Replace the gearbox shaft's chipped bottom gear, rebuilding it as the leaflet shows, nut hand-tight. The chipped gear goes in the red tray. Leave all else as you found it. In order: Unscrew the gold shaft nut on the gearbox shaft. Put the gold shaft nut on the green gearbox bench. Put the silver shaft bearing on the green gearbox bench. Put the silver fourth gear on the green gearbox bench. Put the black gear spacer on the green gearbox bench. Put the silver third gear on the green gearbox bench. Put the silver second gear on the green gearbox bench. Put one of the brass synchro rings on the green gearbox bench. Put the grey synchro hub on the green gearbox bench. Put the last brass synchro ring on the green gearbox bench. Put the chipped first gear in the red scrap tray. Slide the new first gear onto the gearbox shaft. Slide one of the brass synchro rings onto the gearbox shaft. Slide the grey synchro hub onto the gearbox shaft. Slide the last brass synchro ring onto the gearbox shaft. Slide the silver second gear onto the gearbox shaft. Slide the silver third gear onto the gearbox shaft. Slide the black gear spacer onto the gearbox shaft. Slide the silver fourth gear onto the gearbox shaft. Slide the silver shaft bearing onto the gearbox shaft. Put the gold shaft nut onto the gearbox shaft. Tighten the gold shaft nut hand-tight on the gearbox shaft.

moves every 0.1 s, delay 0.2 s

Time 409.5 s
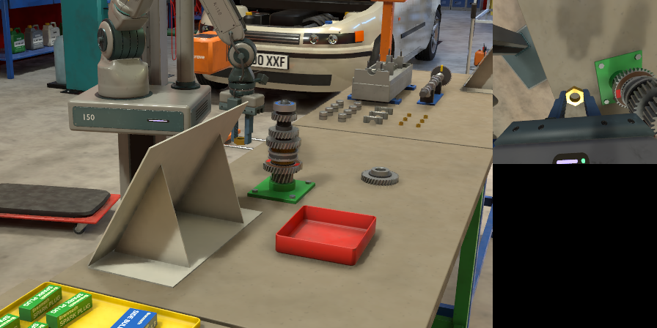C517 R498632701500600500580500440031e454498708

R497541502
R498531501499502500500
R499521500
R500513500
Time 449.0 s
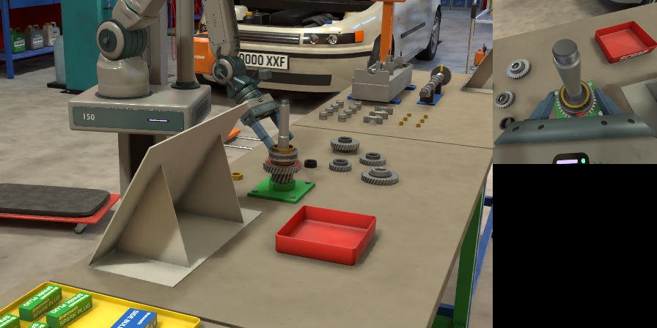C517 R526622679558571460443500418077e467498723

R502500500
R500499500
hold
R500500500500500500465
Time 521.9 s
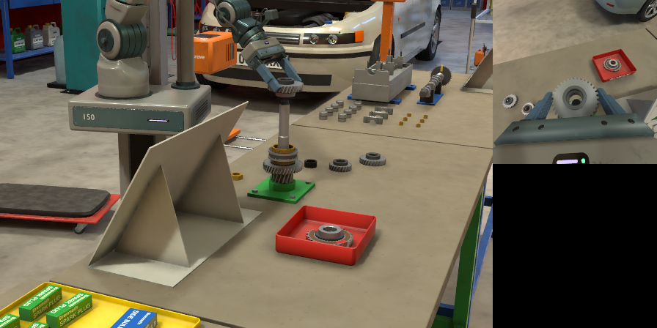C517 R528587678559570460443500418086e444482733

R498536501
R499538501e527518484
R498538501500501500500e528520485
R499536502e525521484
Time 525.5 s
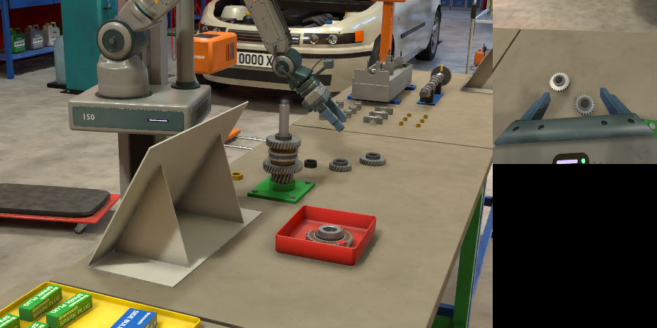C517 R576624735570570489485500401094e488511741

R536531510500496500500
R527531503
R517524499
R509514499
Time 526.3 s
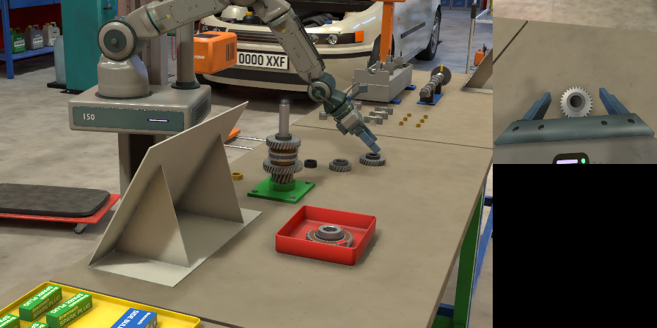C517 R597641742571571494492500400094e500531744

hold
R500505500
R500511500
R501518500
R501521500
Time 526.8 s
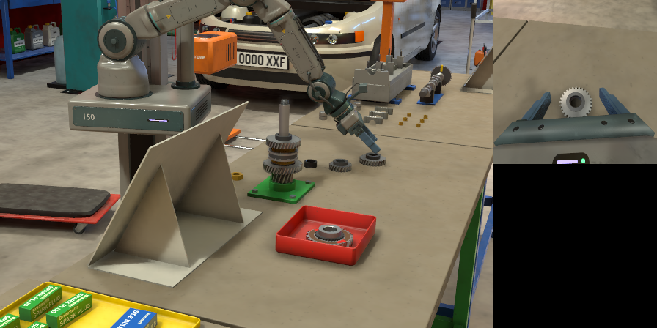C517 R597642742571571494492500400094e501533744

R500517500
R500511500
R500506500
hold
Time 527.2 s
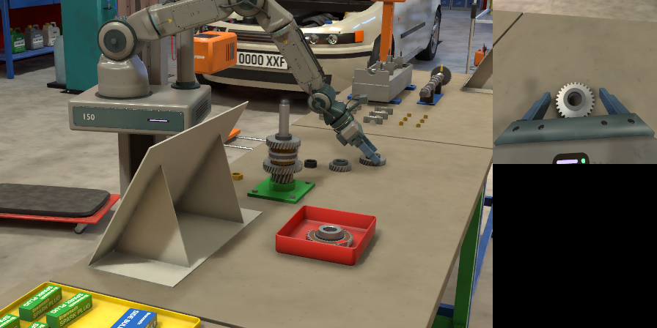C517 R597649742571571494492500400094e503538743

hold
hold
hold
R499499500500500499467
hold
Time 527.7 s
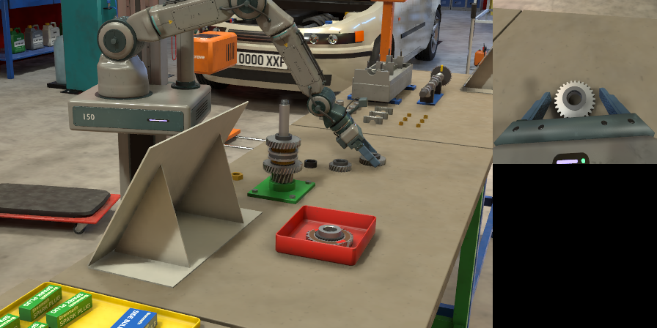C517 R597651742571571494492500400094e503539743

hold
R500500500
R500499500
R500492500
R499483499
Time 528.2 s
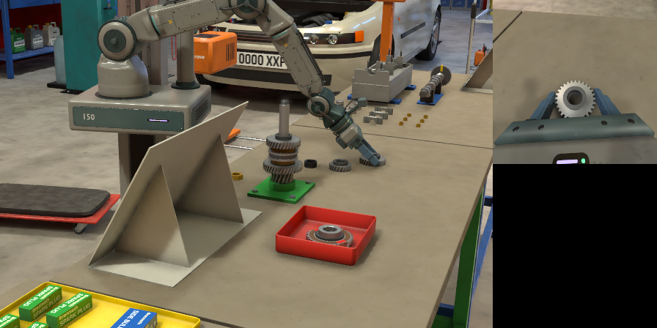C517 R597650742571570494492500400074e503539743

R493471493500501500500
R484464485500503500500
R477462478500504500500
R472463474500505500500
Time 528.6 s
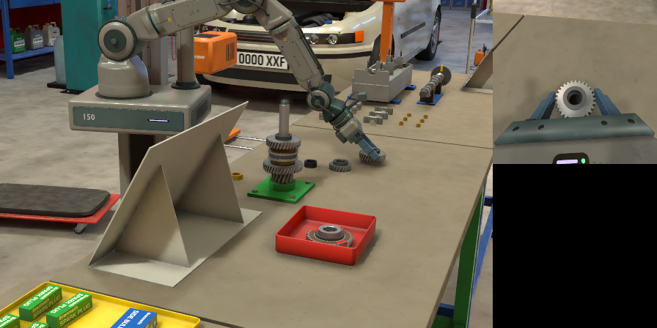C517 R595642740571570493491500400074e499529742

R470464472500506499500
R469465471500505499500
R469466471500505500500
R470465471500506500500
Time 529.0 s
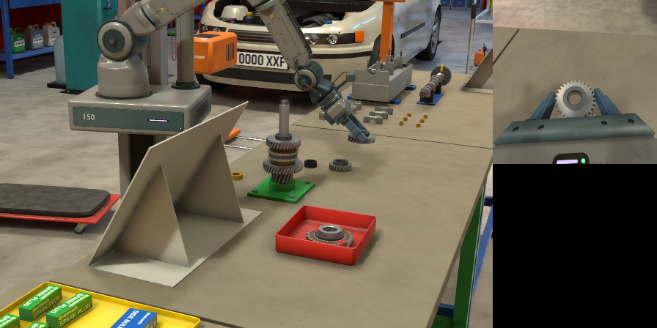C517 R583627729570570488483500401074e488513736

R470465472500506500500
R469465471500506500500
R469465471500506500500
R470465471499506500500
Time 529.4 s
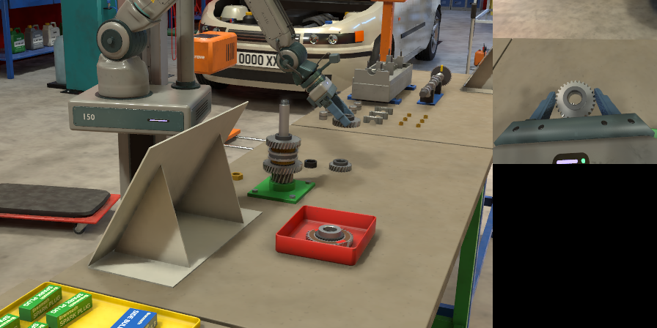C517 R571615718569570483476501403074e479503734

R470465471499507500500
R470465471500507499500
R469466471500507499500
R467469469500508500500
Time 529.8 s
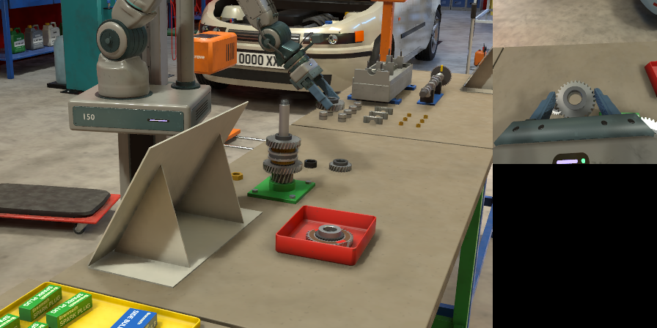C517 R556598704567570476465500406074e461489734

R465477467500509500500
R463485465500510500500
R463494465500510500500
R466500468499509500500
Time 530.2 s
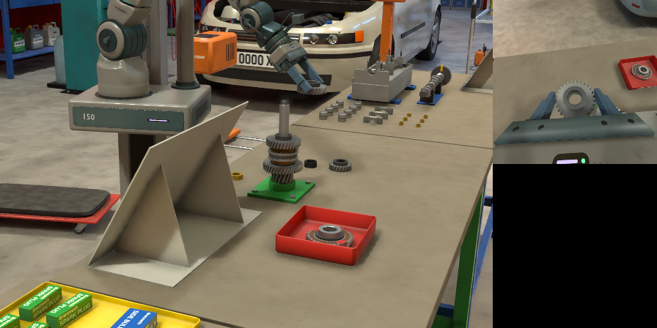C517 R542588691563570468454501411074e448483735

R475502476499507500500
R483501485500504500500
R492500493500502500500
R497499498
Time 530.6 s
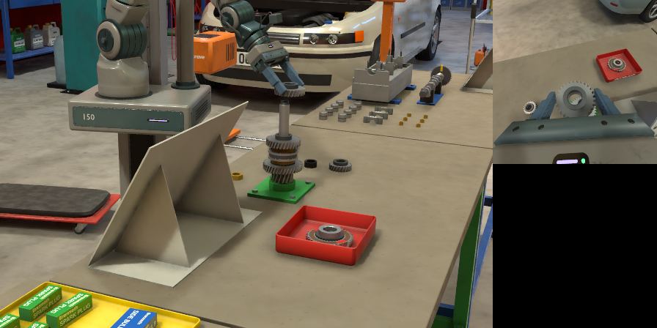C517 R530588679559570461445500417074e444482733

hold
hold
R499505500
R499513501
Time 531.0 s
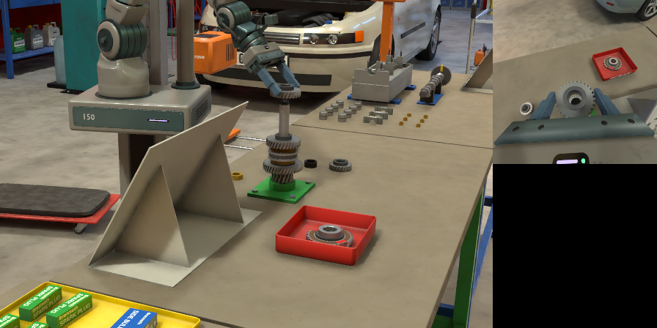C517 R528588677558570460443500418074e443481732

R499523501
R499531500
R499535500
R500537501
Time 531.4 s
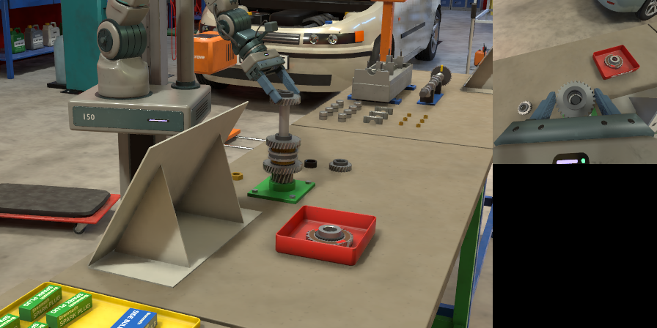C517 R528595677559570459443500418074e448485727

R499528501
R499520500
R499513500
R499509501
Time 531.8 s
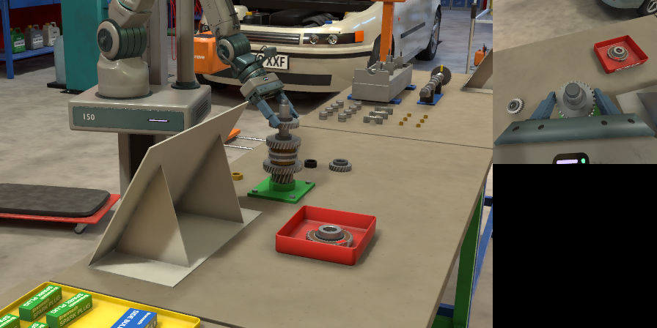C517 R528610677559570460443500418074e456492719

R499505501
hold
hold
R500501500500500500520
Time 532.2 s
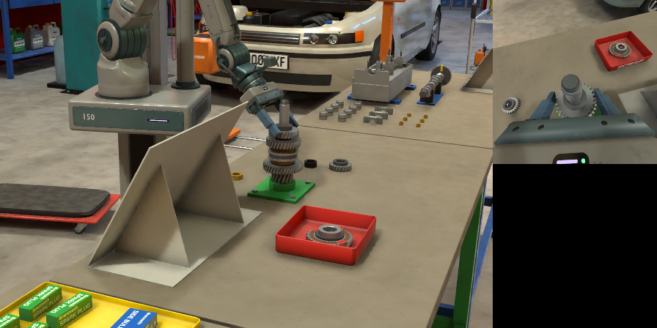C517 R528613677559570460443500418074e458494718

hold
R500501500
hold
R496499503
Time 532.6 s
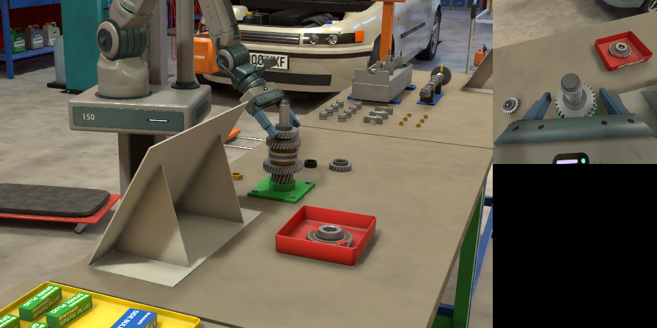C517 R528614677559570460443500418094e458494718

R490498506
R482496512
R472495520
R470497529500499501496
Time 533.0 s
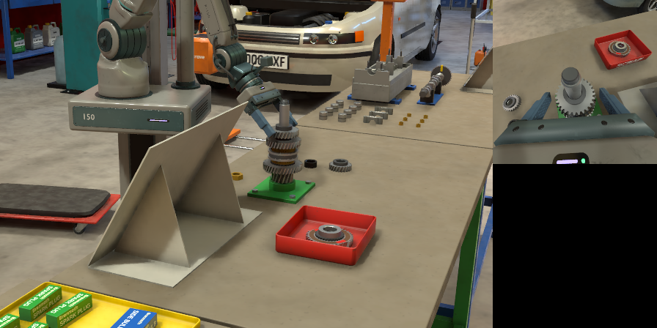C517 R525613679559570460443500418094e457493718

R476503538500496501500
R493512541500493500492
R513520539500492500500
R526525535500491500493
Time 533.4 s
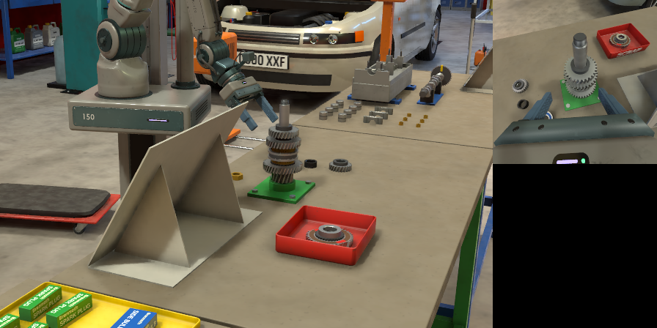C517 R515614696561570463448500415082e454489723

R532526533500490500500
R533525531500490500494e535524503
R534525531500491500500
R534526532500491500493
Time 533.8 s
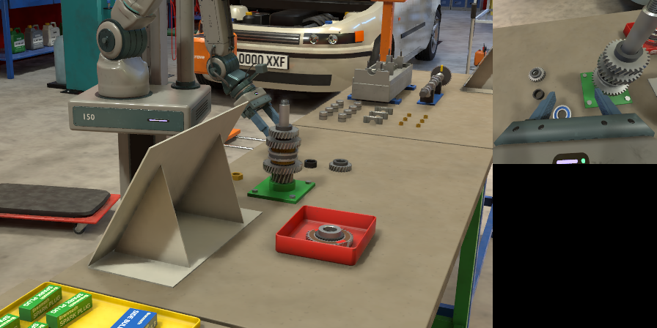C517 R526624708565570471459500409069e465496722

R533526531501490500500
R532524530501490500494
R530523528500491500500
R525519524500493500500
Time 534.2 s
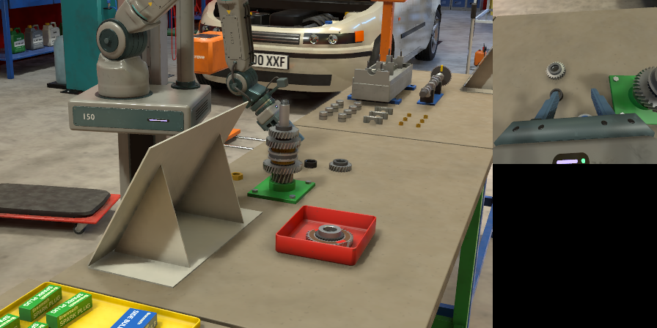C517 R543637723569570482474500403056e482510725

R517513516500495500500
R509507509
hold
R501500501500499500497
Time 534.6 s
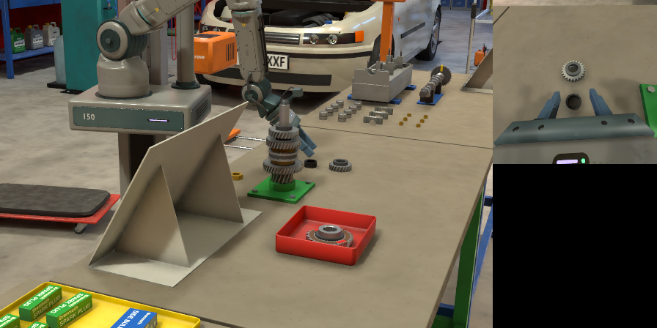C517 R551643730570570487481500402056e488517727

R500499500
hold
hold
hold
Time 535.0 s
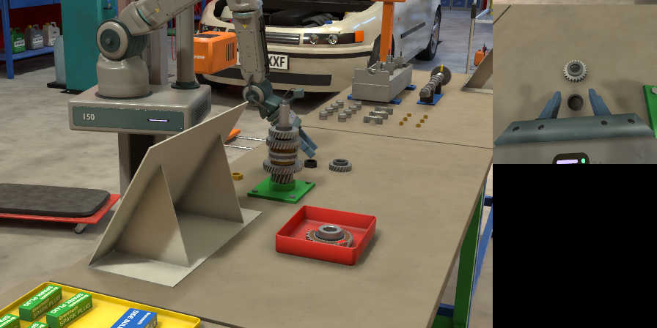C517 R551643731570571487482500402053e488517727

R500504500
R500509500500501500500
R500514501
R500516501
R500513500
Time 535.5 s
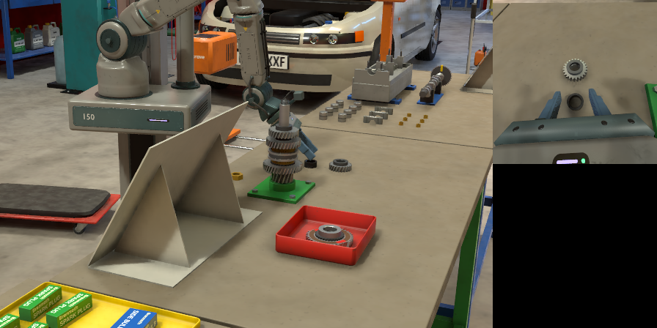C517 R551647731570571487481500402053e490521727

R499509500
R499505500
hold
hold
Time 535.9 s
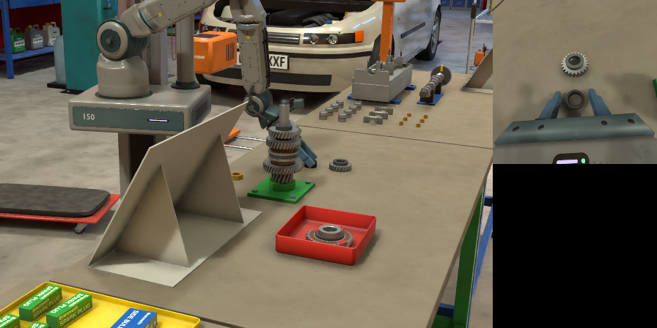C517 R551651731570571487481500402053e492524726

R500499500
hold
hold
R500500500500500500467
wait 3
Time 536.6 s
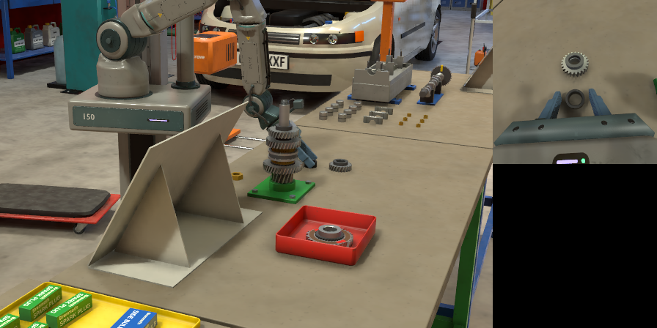C517 R551651731570570487481500402034e492525726

R500496500
R500489500
R498478497
R496466491
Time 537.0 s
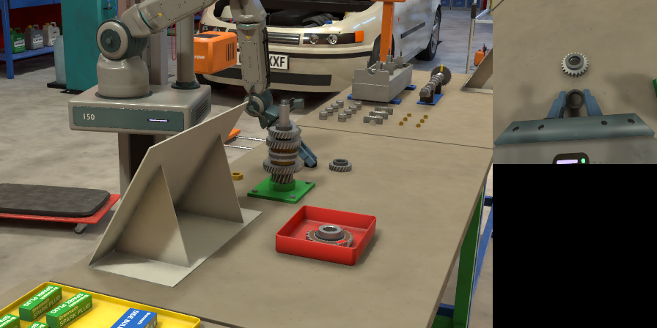C517 R552650731570571487481500402034e492524726

R493459485501501500500
R491457479
R490456476
R490455475
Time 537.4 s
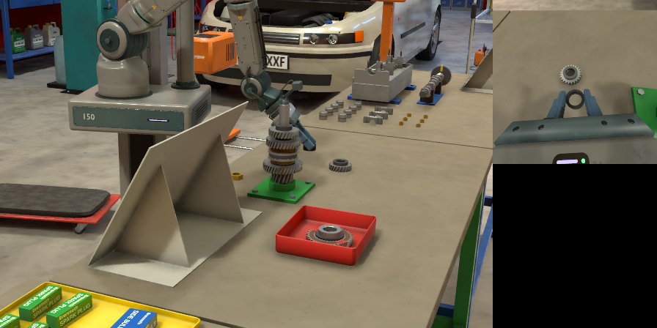C517 R549633725569571486480501402034e480508725

R490455475500502499500
R489456475500503500500
R490456475500504500500
R490456475500506500500
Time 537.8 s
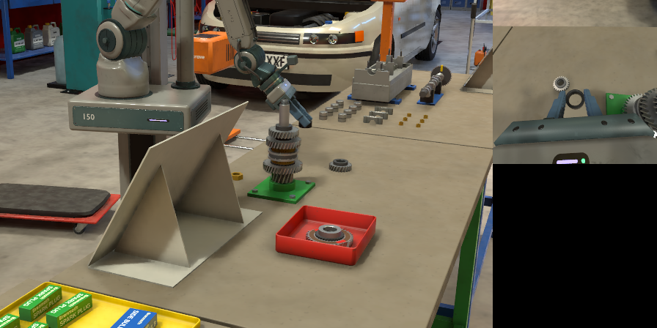C517 R544613714569571485478501402034e463494725

R489457474500508500500
R488458472500510500500
R486464467500512500500
R484473460499514500500
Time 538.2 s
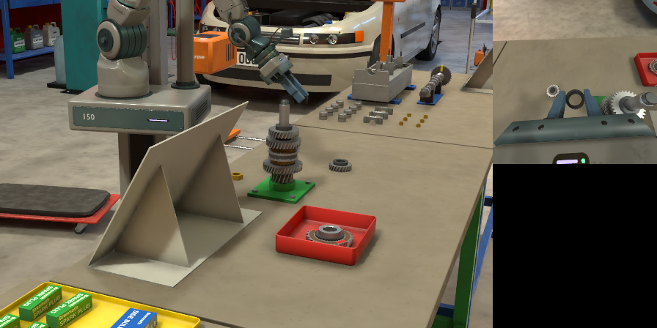C517 R539594703567571477467501406034e448483731

R482485456499514500500
R482496457500513500500
R484502463500511500500
R488503473500508500500
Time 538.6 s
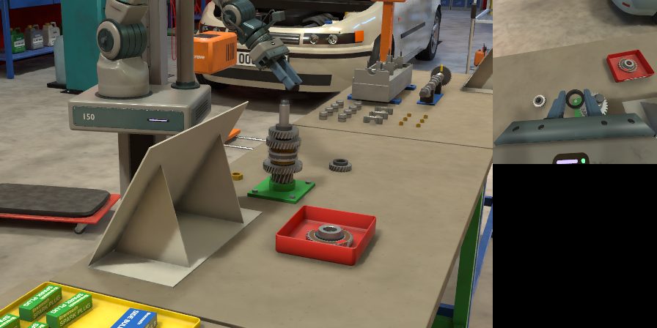C517 R531587685561571464449501414034e443481734

R493502485499504500500
R497500494
R499500499
hold
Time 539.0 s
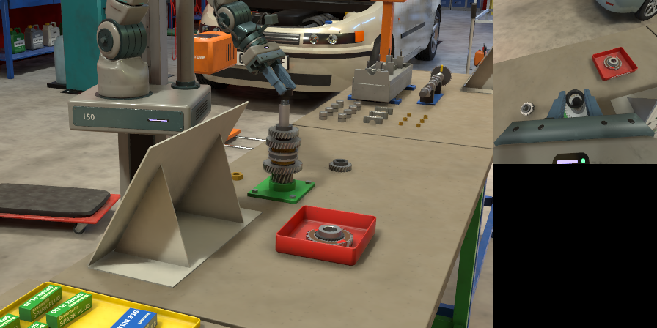C517 R527588678558570459443500418034e444481733

hold
R500507500
R500516500
R500527500
R500533500
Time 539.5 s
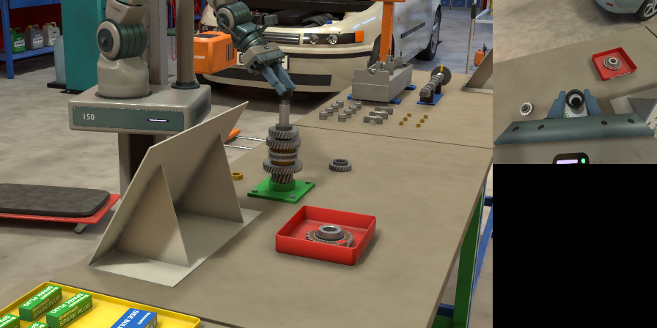C517 R527589678558570459443500418034e444482732

R500531500
R500524500
R499517501
R499512500
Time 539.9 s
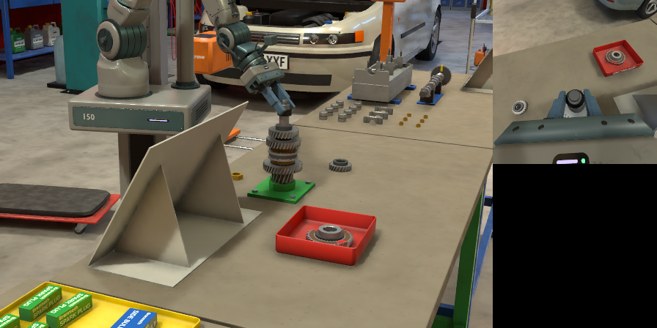C517 R528603677558570459443500418034e453488724

R500507500
R500502500
hold
hold
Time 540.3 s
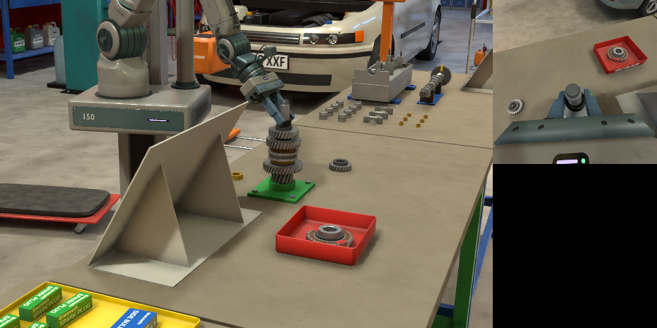C517 R528607677559570459443500418034e455490722

R499502501501500500520
hold
hold
hold
R497497502
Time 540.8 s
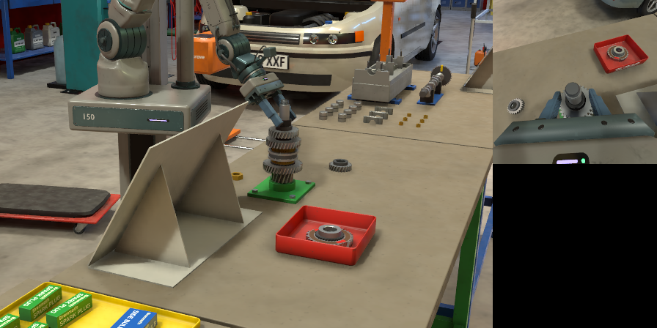C517 R527608678558570460443501418054e454490721

R492494505
R484489512
R476484520
R480488529500498500505
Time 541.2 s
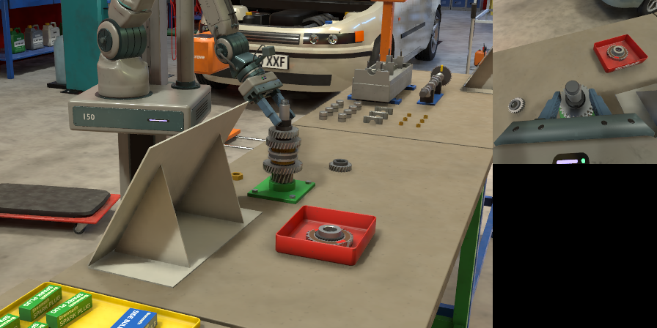C517 R525606679559570460443501418054e451487724

R495499538500494500500
R514513539500492501505
R528522534500492501500
R534526531500491500504
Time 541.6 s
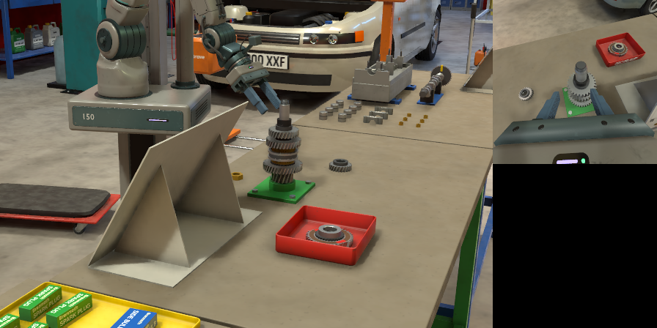C517 R520603693561570463447501415063e449484730

R535527530500491500500
R535527530500491500505
R535527530500491500500
R535527529500491499504
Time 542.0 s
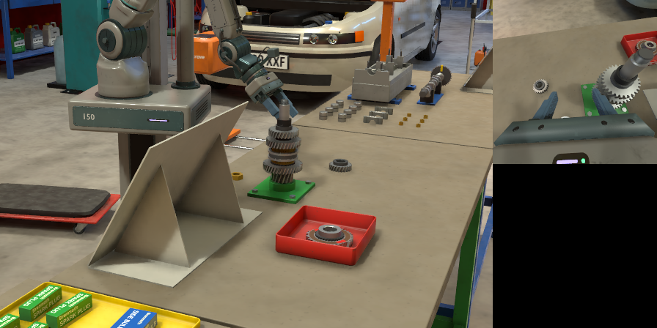C517 R535615706564571471459500409072e465494728

R535527529500491499500
R535526529500492500505
R536526528500492500500
R536527522500493500500
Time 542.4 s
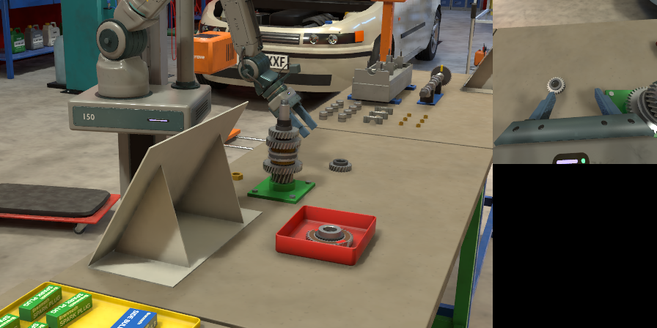C517 R551627719568570480471500404081e479506728

R536526512500495500500
R531521505
R522514500501499500500
R512508498
